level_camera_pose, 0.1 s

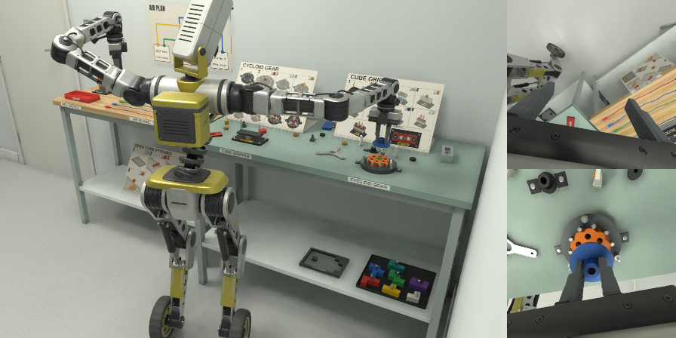R 495 661 1643, 0 100 0, 89 0 -46, 23. L -578 461 1951, 0 100 0, -18 0 98, 110. Base. Camera 778, 0 43 90, 100 0 0
R624665661500600500589500454023 L355615738500600500482500598110 B500500500

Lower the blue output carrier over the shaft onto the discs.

R624671661500600500589500454000 L356615738
